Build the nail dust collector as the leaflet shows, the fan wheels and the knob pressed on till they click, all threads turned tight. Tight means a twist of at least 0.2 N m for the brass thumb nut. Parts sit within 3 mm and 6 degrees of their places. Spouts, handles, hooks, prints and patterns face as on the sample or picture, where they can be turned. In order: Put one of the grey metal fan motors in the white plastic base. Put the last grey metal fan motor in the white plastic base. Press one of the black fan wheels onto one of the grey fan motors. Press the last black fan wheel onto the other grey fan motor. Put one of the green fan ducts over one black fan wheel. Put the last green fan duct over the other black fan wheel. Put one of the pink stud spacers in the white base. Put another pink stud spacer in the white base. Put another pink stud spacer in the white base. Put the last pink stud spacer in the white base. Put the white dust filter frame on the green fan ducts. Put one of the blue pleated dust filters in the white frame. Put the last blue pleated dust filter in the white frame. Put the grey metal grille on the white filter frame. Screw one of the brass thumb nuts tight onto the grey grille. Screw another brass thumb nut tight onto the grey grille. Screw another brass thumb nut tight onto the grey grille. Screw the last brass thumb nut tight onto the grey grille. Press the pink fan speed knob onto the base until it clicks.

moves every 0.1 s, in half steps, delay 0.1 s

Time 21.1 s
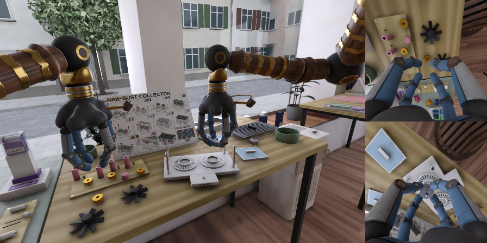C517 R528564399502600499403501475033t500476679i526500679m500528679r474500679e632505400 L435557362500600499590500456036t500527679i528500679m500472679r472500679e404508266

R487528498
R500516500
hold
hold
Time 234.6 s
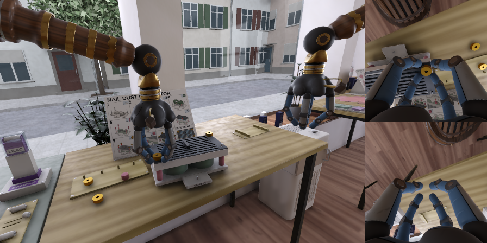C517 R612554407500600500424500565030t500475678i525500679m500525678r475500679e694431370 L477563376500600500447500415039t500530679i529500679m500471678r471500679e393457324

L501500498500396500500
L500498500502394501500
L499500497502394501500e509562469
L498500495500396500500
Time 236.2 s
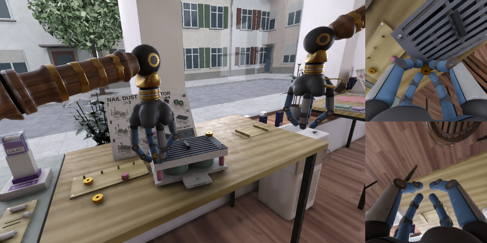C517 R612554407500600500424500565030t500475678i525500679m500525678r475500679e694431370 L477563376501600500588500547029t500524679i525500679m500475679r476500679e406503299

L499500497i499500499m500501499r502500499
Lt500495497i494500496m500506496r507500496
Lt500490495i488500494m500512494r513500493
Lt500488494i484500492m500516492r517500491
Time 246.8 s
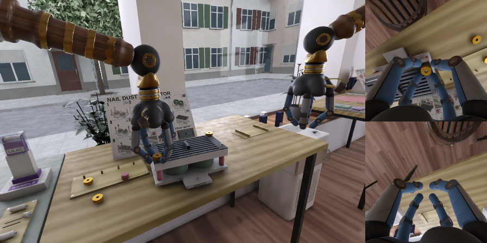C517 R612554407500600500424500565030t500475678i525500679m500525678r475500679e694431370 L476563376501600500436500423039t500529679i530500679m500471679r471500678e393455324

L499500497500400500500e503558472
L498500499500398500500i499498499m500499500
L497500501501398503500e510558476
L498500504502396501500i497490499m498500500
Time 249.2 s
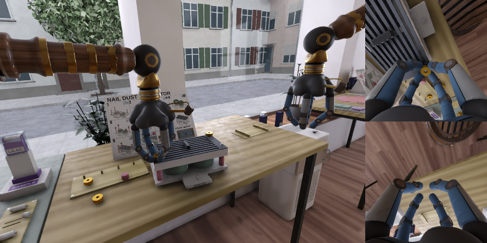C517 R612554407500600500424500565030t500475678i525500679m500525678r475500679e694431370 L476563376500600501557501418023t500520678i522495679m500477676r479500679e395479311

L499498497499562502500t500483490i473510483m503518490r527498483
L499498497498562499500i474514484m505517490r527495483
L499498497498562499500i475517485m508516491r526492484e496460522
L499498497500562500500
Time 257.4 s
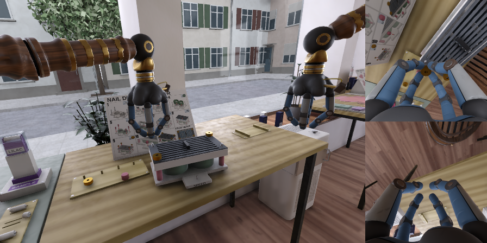C517 R612554407500600500424500565030t500475678i525500679m500525678r475500679e694431370 L469552400500600499599500517023t500519678i520500678m500477678r478500679e404487319

L501512498
L501524498
L501530498
L498530499
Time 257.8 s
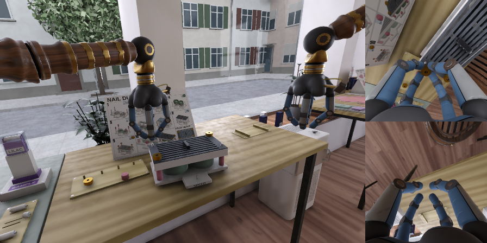C517 R612554407500600500424500565030t500475678i525500679m500525678r475500679e694431370 L469555400500600499599500516023t500519678i520499678m500477678r477500679e404488319

L498522499
L499514497
L499512497
L500512496e502500501
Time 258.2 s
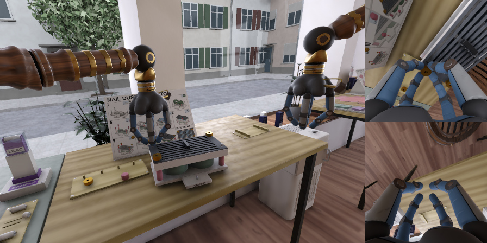C517 R612554407500600500424500565030t500475678i525500679m500525678r475500679e694431370 L469560401500600500599500516023t500519678i520499678m500477678r477500679e406490318

L500506496
hold
hold
L498500495500544500500t500490495i485498492m499517492r518499491
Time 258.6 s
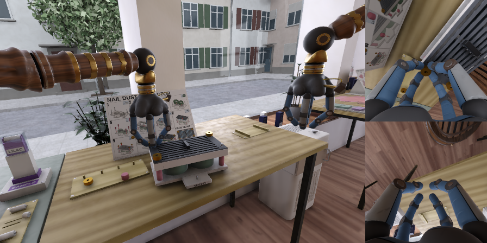C517 R612554407500600500424500565030t500475678i525500679m500525678r475500679e694431370 L469562401500600500599500516023t500519678i520499678m500477678r478501678e406490318

L497500492500588500500e480456517
L497500492500604500500
L496500494500602500500e481448520
L496500496500602500500
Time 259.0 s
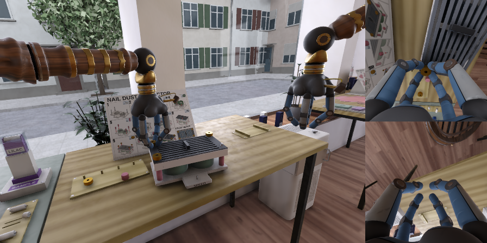C517 R612554407500600500424500565030t500475678i525500679m500525678r475500679e694431370 L469562401499600500594501466023t500519678i521499678m500477678r478500678e403483321

L496500496500602500500e489452522
L497500496498600499500
L496500498498600499500e494456521
L496500498500600500500
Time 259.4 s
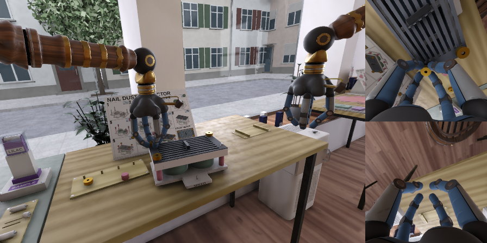C517 R612554407500600500424500565030t500475678i525500679m500525678r475500679e694431370 L469562400500600500544500410023t500519678i521499678m500476679r478500679e400473325

L496500498500602500500e496458521
L496500498500602500500
L498500499500600500500e499458520
L498500499500598500500
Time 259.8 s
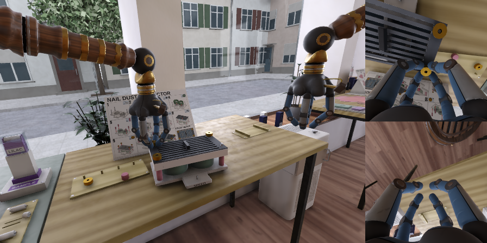C517 R612554407500600500424500565030t500475678i525500679m500525678r475500679e694431370 L469562400500600500470500405023t500520678i521500678m500477679r478500679e398464328

L498500499500596500500i486498492m497517491r517498490
L500500500500596500500e505470518
L501500498500596500500
L501500498500596500500e506468519
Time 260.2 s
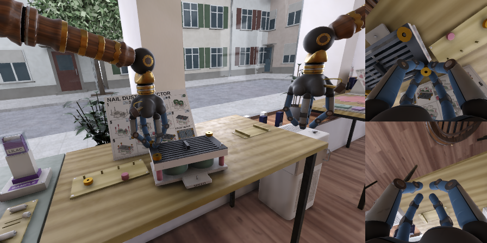C517 R612554407500600500424500565030t500475678i525500679m500525678r475500679e694431370 L469562400500600500414500449023t500520679i521500678m500477678r478500678e398457331

L501500498500598500500
L503500499500598500500e507472517
L503498499500596500500
L504500497500596500500e506474514
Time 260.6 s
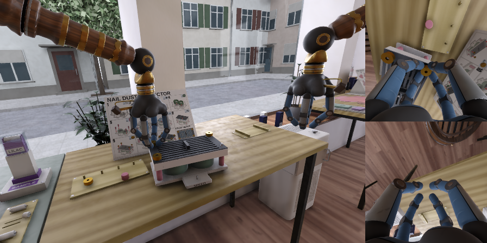C517 R612554407500600500424500565030t500475678i525500679m500525678r475500679e694431370 L468562400500600500402500519023t500520679i521500678m500477678r478500678e399450335

L504500497499596497500
L504500497498598499500e510480516
L504500496500598500500
L503498495500596500500e507476512
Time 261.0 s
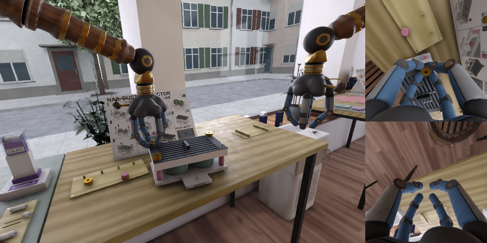C517 R612554407500600500424500565030t500475678i525500679m500525678r475500679e694431370 L468562401500600500439500579023t500520679i521500678m500477678r478500678e400444337

L503500495501596498500t500494497i491499496m499511495r511499495
L503500495500598500500t500498499i498500499m500503499r503500499e511482514
L504500493500592500500t500501500i501500500m500499500r499500500
L503500495498532499500t500501500i501499500m499498500r499500500
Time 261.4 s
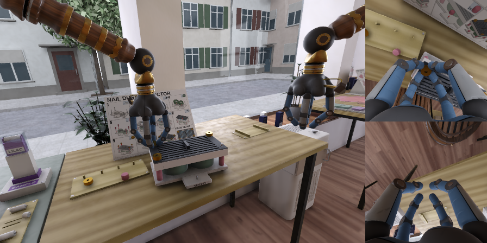C517 R612554407500600500424500565030t500475678i525500679m500525678r475500679e694431370 L469562401500600500507500600024t500521679i521500679m501477679r478501678e402440340

L501500494498454499500t500501499i501499499r498500499e497510496
L498500495500414500500t500502499i501499499m499497500r497500500
L500500496500404500500t500507499i506500499m500494500r493500500e496518494
L500498496500404500500t500508500i506500500m500495500r495499501
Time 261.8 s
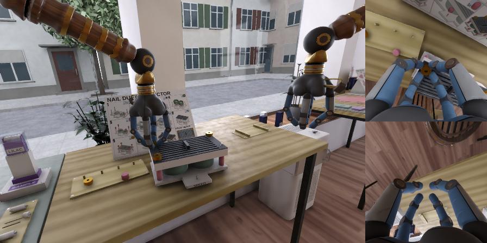C517 R612554407500600500424500565030t500475678i525500679m500525678r475500679e694431370 L469562401500600500492500600029t500523679i523500678m500475679r476501678e401441339

L499498497500404500500i505500501m500497500
L499500497500404500500t500502500e495522491
L499500497500404500500r499500500
L501498498502406501500t500499500
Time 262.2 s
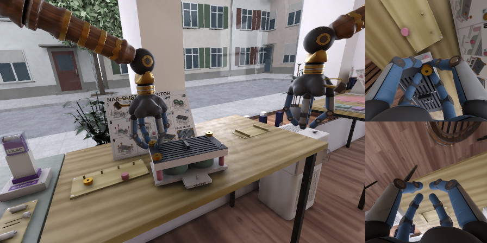C517 R612554407500600500424500565030t500475678i525500679m500525678r475500679e694431370 L469562400500600499427501569041t500531679i529500679m500470679r471500679e400445337

L501498498502406501500e496528489
L499498497500404500500
L499500497500404500500e501526494
L499500497500406500500
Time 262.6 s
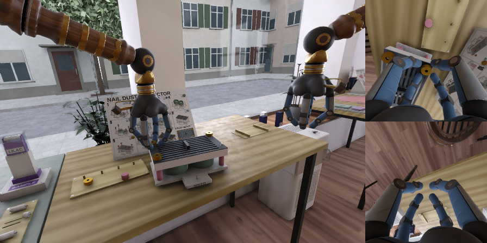C517 R612554407500600500424500565030t500475678i525500679m500525678r475500679e694431370 L469562400500600500400500503040t500530679i530500679m500470678r470500679e399451334

L499498497500406500500
L499500497500404500500e501532489
L499498497500404500500
L499498497500404500500e500532487
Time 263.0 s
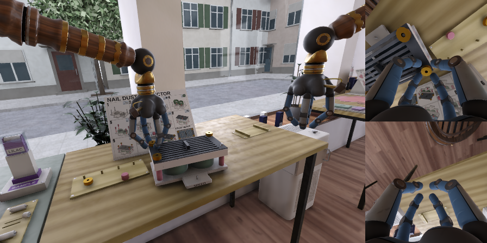C517 R612554407500600500424500565030t500475678i525500679m500525678r475500679e694431370 L469562400500600500423500436040t500530679i530500679m500470679r470500679e398458331

L499500497500404500500
L499500497500402500500e505536489
L502500496502400501500
L499498497502400501500e507540486
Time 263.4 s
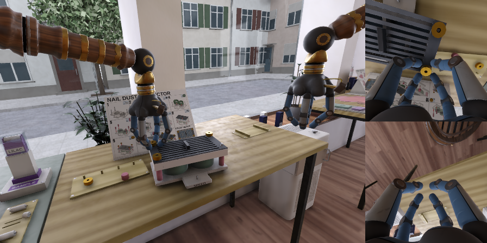C517 R612554407500600500424500565030t500475678i525500679m500525678r475500679e694431370 L469562400500600500477500403040t500530679i530500679m500470679r470500679e399466328

L499498497500400500500
L499500497500402500500e511542487
L502500496500402500500
L499498497502400501500e514544485
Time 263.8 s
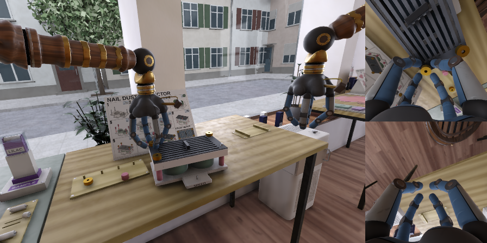C517 R612554407500600500424500565030t500475678i525500679m500525678r475500679e694431370 L469562400500600500558500419040t500530679i530500679m500470679r470500679e400475324

L499500497502400501500t500499500i498500500m500501500r501500500
L499500497500400500500t500496500i495500500m500504500r504500500e519548485
L500500496500398500500t500496500
L499498497500424500500t500496500i495500500m500504500r505500500e516534490
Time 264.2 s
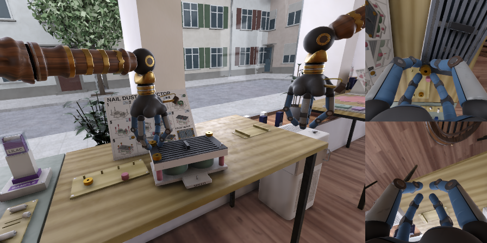C517 R612554407500600500424500565030t500475678i525500679m500525678r475500679e694431370 L469562400500600500598500482038t500528679i528500679m500471679r471500679e403485320

L499498497502466501500t500496500i495500500m500505500r505500500
Lt500496500i495500500r505500500
Lt500496500i497500500m500505500r505500500
Lt500498500i500500499m500505500r505500500
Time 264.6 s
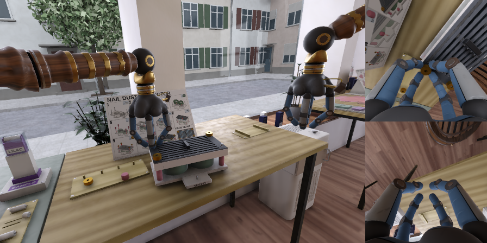C517 R612554407500600500424500565030t500475678i525500679m500525678r475500679e694431370 L469562400500600500599500517027t500523679i523500680m500476679r477500679e405490318

L500500496500528500500t500499500i497500499m500501500r501500500
L499500497500570500500t500495497i490500495m500507496r507500496e488464519
L501500498500596500500t500492495i485501493m501511493r511500493
L501498498500602500500t500491495i483501491m501514492r513499492e485448526
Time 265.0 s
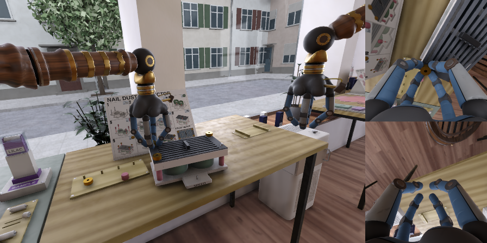C517 R612554407500600500424500565030t500475678i525500679m500525678r475500679e694431370 L469562400500600500600500492024t500522679i523499679m499478679r479500679e403486319

L501498498500600500500t500491495i483501491m502514492r514499492
L499498497500600500500t500491495i483502491m502515492r515499492e489452522
L500496496498600499500m503515492
L500496496498600499500e494456521
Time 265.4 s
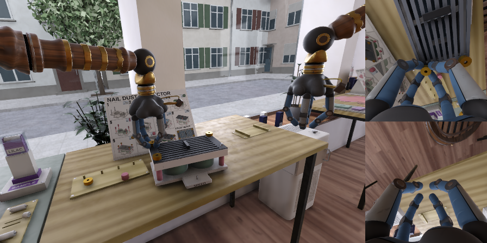C517 R612554407500600500424500565030t500475678i525500679m500525678r475500679e694431370 L469563400499600500566501425022t500521678i521499679m499479678r480500678e400476323

L502496496500600500500
L502496496500600500500e496458521
L502496496498600499500
L502496496498598499500e501462521
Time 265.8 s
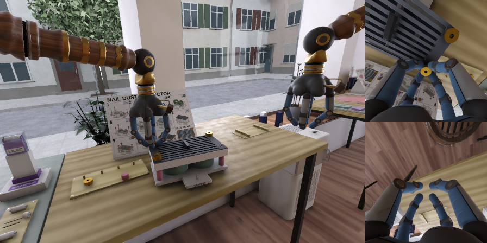C517 R612554407500600500424500565030t500475678i525500679m500525678r475500679e694431370 L469563401499600501496500400022t500520678i521499679m499479678r480500678e399466327

L502496496500596500500
L502496496500596500500e501466516
L500496496500596500500
L500496496500596500500e503466517
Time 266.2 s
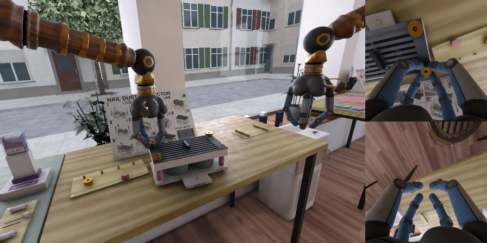C517 R612554407500600500424500565030t500475678i525500679m500525678r475500679e694431370 L469563401499600500436500423022t500521678i521499679m499479678r480500678e398459331

L500496496498596499500
L500496496498596499500e505470516
L501496494500596500500i484503492m504515492r515498492
L500498496500596500500e505470513
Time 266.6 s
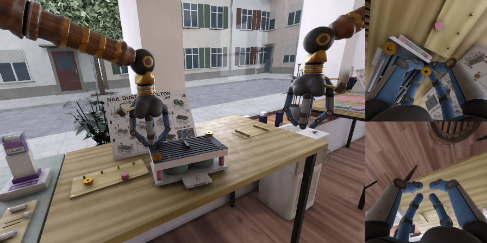C517 R612554407500600500424500565030t500475678i525500679m500525678r475500679e694431370 L469563401500600500400500494022t500521678i521499679m499479678r480500678e399452334

L500498496500594500500
L500496496500594500500
L498496495500596500500e505476512
L498498495500596500500
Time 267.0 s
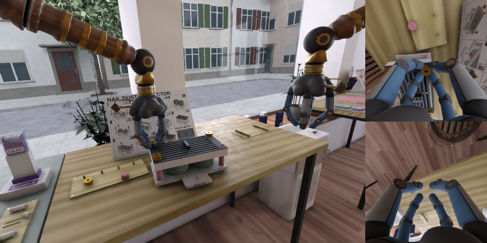C517 R612554407500600500424500565030t500475678i525500679m500525678r475500679e694431370 L469563401500600500416500554022t500521678i521500679m500480678r480500678e400446337

L498498495500596500500e509480513
L498496495500596500500t500492496i486501493m503512494r513499493
L497496496500596500500t500496498i494500497m501505497r505499497e506480510
L499498497500596500500t500501500i500499500m500499500r499500500
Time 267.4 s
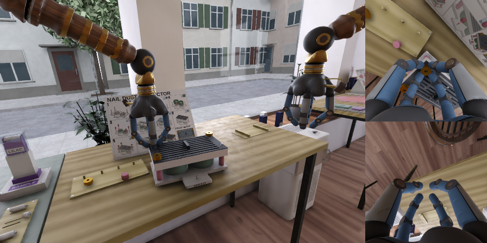C517 R612554407500600500424500565030t500475678i525500679m500525678r475500679e694431370 L469563401500600500483500598022t500521678i522501679m500480678r480500678e402441339

L499498497500558500500i501500500m500499500r499500500
L499498497501482498500t500502500i501501500m500499500r498500500e500500500
L499498497501426498500t500502500i501502500m500498500r498500500
L497498496500406500500t500504500i505501500m500495500r495500500
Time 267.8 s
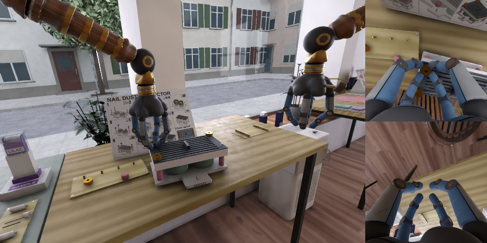C517 R612554407500600500424500565030t500475678i525500679m500525678r475500679e694431370 L469563400500600500516500599026t500523678i524500680m500478678r478500678e402439340

L499498497500404500500t500506500i506500499m500493500r493500500e496520494
L501498498500404500500r493500500
L499498497500404500500t500502500r496500500
L499500497500404500500e497526492
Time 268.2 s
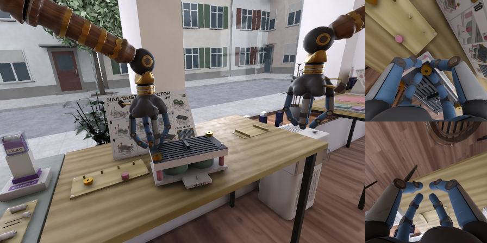C517 R612554407500600500424500565030t500475678i525500679m500525678r475500679e694431370 L469562401500600500447500585038t500529678i529501679m500472678r472500678e401443338

L500500496500404500500
L499498497500404500500e499526493
L499500497500406500500
L499498497500406500500e501526494
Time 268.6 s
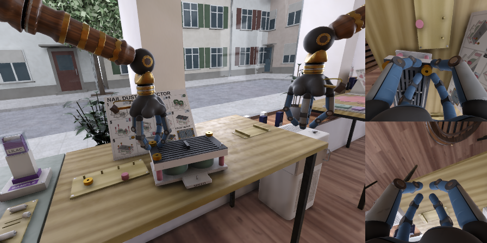C517 R612554407500600500424500565030t500475678i525500679m500525678r475500679e694431370 L469563400500600500404501528039t500529678i530501679m500470678r470500678e399449335

L500500496500404500500
L501498498502404501500
L499500497500406500500e502530492
L499500497500406500500
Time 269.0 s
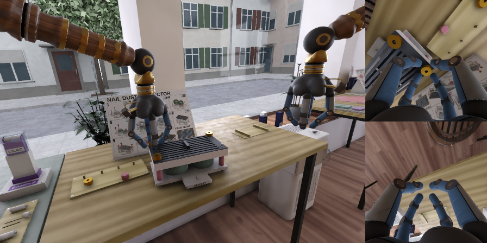C517 R612554407500600500424500565030t500475678i525500679m500525678r475500679e694431370 L469562400500600500410500457039t500529678i530501679m500470678r470500678e398455332

L499498497500404500500
L500498496500402500500e502534487
L499500497500402500500
L499500497500402500500e505536489
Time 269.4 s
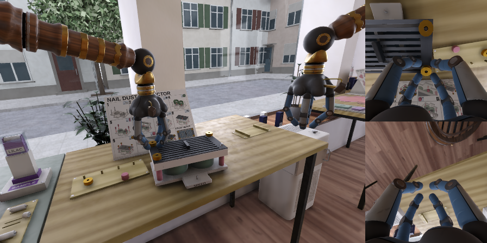C517 R612554407500600500424500565030t500475678i525500679m500525678r475500679e694431370 L469562400500600500461500408039t500529678i530501679m500470678r470500678e398462329

L501500498500402500500
L499498497502400501500e507540486
L499498497502400501500
L499498497500400500500e512542486
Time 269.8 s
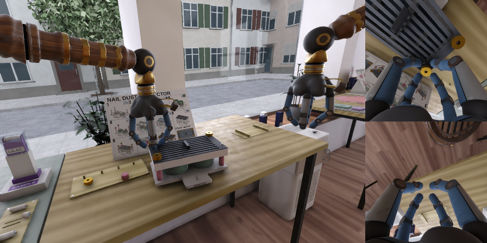C517 R612554407500600500424500565030t500475678i525500679m500525678r475500679e694431370 L469563400500600500526500403039t500529678i530501679m500470678r470500678e399471326

L499500497500400500500
L499500497500402500500e514544485
L502500496500400500500t500496500i496500500m500504500r504500500
L501498498502398501500e519548485
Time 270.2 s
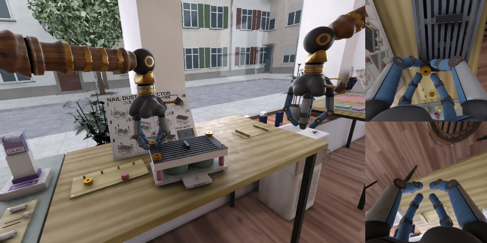C517 R612554407500600500424500565030t500475678i525500679m500525678r475500679e694431370 L469563400500600499590500456039t500529678i530500679m500470678r470500678e402481321

L499500497502410501500i495500500m500504500r504500500
L499498497500450500500t500496500i495500500m500504500r504500500
L500498496500484500500i495500500m500504500r504500500
Lt500496500i495499500m500504500r504500500
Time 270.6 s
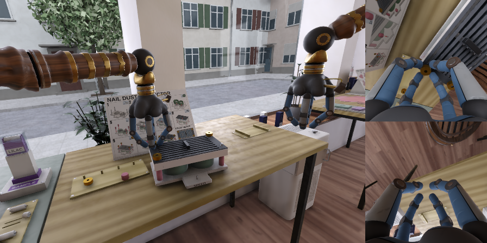C517 R612554407500600500424500565030t500475678i525500679m500525678r475500679e694431370 L469563400500600500599500514032t500525678i526500679m500474679r474500679e405490318

L499500497t500501500i500499499m500505500r505500500
L499500497500514500500m501500500r505500500e497486510
L499500497500554500500t500498499i495500498m500503498r502500499
L499500497500590500500t500493497i488500495m500509495r508499495e484454523
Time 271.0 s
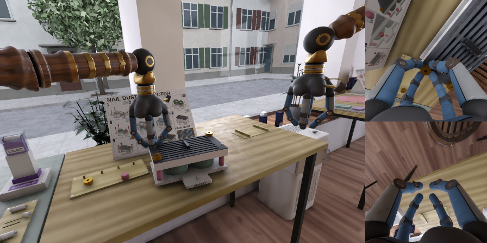C517 R612554407500600500424500565030t500475678i525500679m500525678r475500679e694431370 L469562400500600500599500513028t500524679i525500679m500477680r478501679e405489318

L501498498500600500500t500489495i483500492m500515492r513499492
L501498498500600500500t500490495i483501491m501516492r515499491e487450522
L499498497500600500500r514499492
L499496497500600500500i484502492e490454520
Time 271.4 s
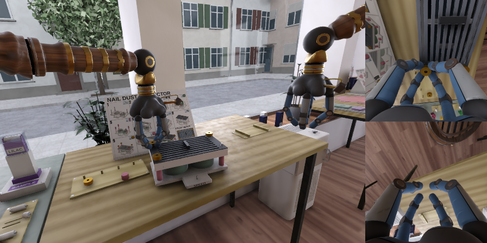C517 R612554407500600500424500565030t500475678i525500679m500525678r475500679e694431370 L469563401499600500584500445022t500520677i521499678m498479678r480501678e401479323

L500496496501600498500
L500498496499600497500e494454521
L500496496498600499500
L502496496500600500500
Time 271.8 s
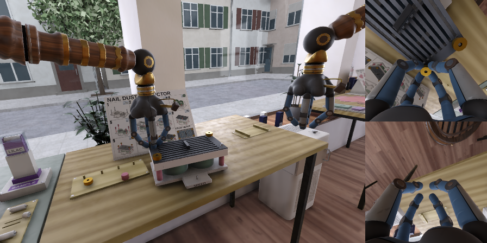C517 R612554407500600500424500565030t500475678i525500679m500525678r475500679e694431370 L469563400500600500532501405022t500520677i521499678m498479678r480501678e399469326

L502498496500600500500e501462521
L500496496500598500500
L500498496500596500500e502464519
L500498496500596500500i485503492m504515492r515498492
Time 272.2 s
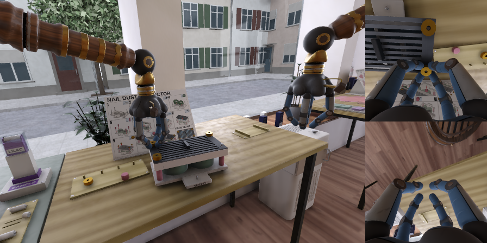C517 R612554407500600500424500565030t500475678i525500679m500525678r475500679e694431370 L469563401500600500450500414022t500520677i521498678m498479678r479501678e398461330

L500496496500596500500
L500496496500596500500e505472516
L500498496500596500500
L500498496500594500500e508468520
